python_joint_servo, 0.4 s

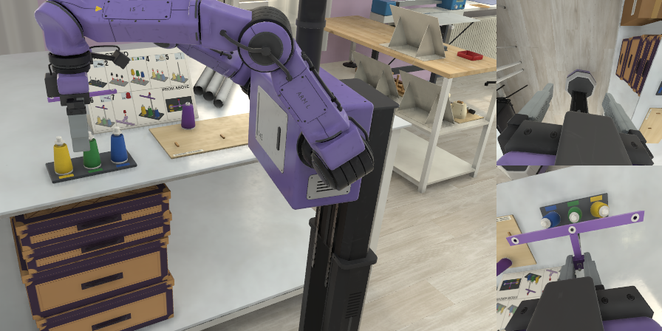R joints 123 9 -54 53 67 -96 -119, 559 -557 1146, 1 -4 -100, 98 18 0, 19. L joints 151 -4 19 63 28 -107 53, 555 115 1288, 0 0 -100, 0 -100 0, 94. Torso joints 823. Base. Camera 532 1013 1689, -29 -83 -48, -95 31 4
right.servo_j([2.141, 0.160, -0.936, 0.926, 1.174, -1.681, -2.071])
right.gripper.move(0.019)
left.servo_j([2.629, -0.066, 0.328, 1.091, 0.493, -1.873, 0.919])
left.gripper.move(0.094)
torso.move(0.823)
base.move(0.000, 0.000, 0.000)

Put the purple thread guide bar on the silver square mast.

right.servo_j([2.141, 0.156, -0.936, 0.932, 1.173, -1.676, -2.075])
right.gripper.move(0.034)
left.servo_j([2.630, -0.066, 0.328, 1.093, 0.493, -1.872, 0.918])
